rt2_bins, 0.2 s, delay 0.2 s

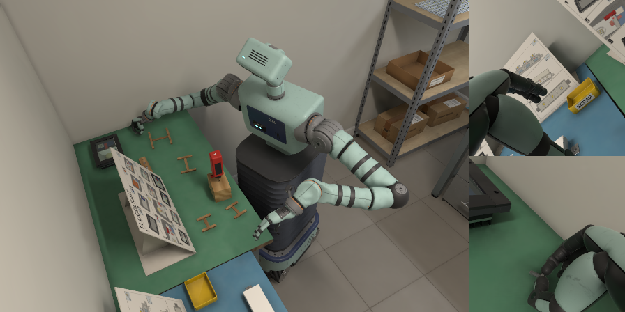R 356 -632 14, 37 -3 -93, 4 -100 5, 0, tips 15 29 90, 16 46 92, 6 37 57. L 463 266 149, 43 -12 -89, -86 23 -45, 81, tips 13 10 103, 18 -89 104, 3 -89 105. Base. Camera 985 637 1165, -51 -48 -71, -66 75 -4

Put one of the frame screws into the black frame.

0 133 124 136 119 141 143 253 128 128 128 128 128 128 128 128 128 128 128 128 128 128 128 0 128 128 128 128 128 128 128 128 128 128 128 128
